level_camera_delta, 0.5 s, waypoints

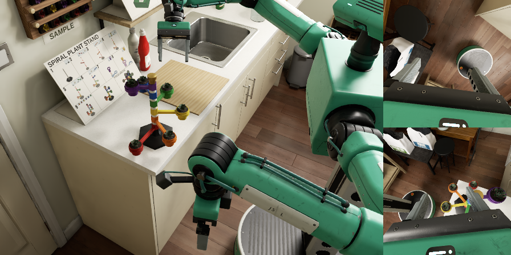R -47 603 984, 1 72 -70, -100 -1 -2, 80. L 49 644 383, 0 100 0, 18 0 98, 110. Base. Camera 979, 2 69 73, 100 -3 0

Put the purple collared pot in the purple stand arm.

R622505510500499499500 L500500500500500500500 B500500500
